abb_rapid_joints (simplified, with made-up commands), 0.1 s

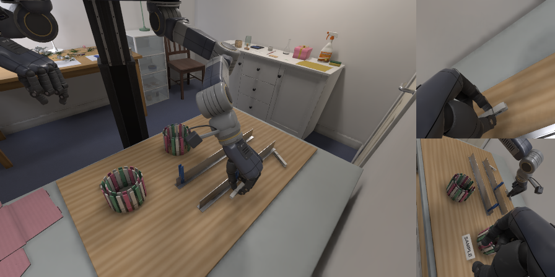R joints 68 93 -73 110 115 -71 -26, 404 -169 250, 0 0 -100, 36 93 0, 14, tips 15 26 124, 15 68 125, 7 44 74, -10 41 66, -21 39 59. L joints 22 74 -81 51 43 -68 62, 698 205 65, -4 -2 -100, -90 -44 4, 0, tips 15 -38 124, 16 -58 126, 6 -44 66, -10 -41 57, -22 -41 52. Torso joints 603. Base. Camera 942 -14 473, -70 36 -61, 42 90 4
T_ROB_R: MoveAbsJ [68.0,93.4,-73.2,109.8,114.9,-70.7,-25.9], v10, fine, tool0;
T_ROB_R: g_MoveTo 14.5;
T_ROB_R: Set_thumb [14.5,26.2,124.1];
T_ROB_R: Set_index [15.2,67.6,125.3];
T_ROB_R: Set_middle [6.5,43.7,73.8];
T_ROB_R: Set_ring [-9.9,40.7,65.7];
T_ROB_R: Set_little [-21.2,39.2,59.5];
T_ROB_L: MoveAbsJ [21.8,74.4,-81.5,51.3,42.5,-67.9,61.8], v10, fine, tool0;
T_ROB_L: g_MoveTo 0.0;
T_ROB_L: Set_thumb [15.0,-38.2,124.4];
T_ROB_L: Set_index [15.8,-57.6,125.9];
T_ROB_L: Set_middle [6.2,-43.8,65.8];
T_ROB_L: Set_ring [-9.7,-40.7,57.3];
T_ROB_L: Set_little [-21.5,-40.5,52.4];
Set_torso [602.9];
Set_base [0.0,0.0,0.0];

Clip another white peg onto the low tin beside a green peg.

T_ROB_R: MoveAbsJ [68.0,93.3,-73.3,109.8,114.8,-70.6,-25.9], v10, fine, tool0;
T_ROB_R: g_MoveTo 14.7;
T_ROB_R: Set_thumb [14.7,26.7,123.8];
T_ROB_R: Set_index [14.4,67.8,125.0];
T_ROB_R: Set_middle [6.5,43.8,74.0];
T_ROB_R: Set_ring [-9.9,40.9,65.0];
T_ROB_R: Set_little [-20.8,39.2,59.2];
T_ROB_L: MoveAbsJ [22.6,77.2,-80.0,53.7,44.1,-71.6,60.8], v200, fine, tool0;
T_ROB_L: Set_thumb [16.3,-49.1,120.5];
T_ROB_L: Set_index [17.1,-46.7,121.6];
T_ROB_L: Set_middle [6.1,-43.7,63.8];
T_ROB_L: Set_ring [-9.8,-41.0,56.7];
T_ROB_L: Set_little [-21.4,-41.1,51.0];
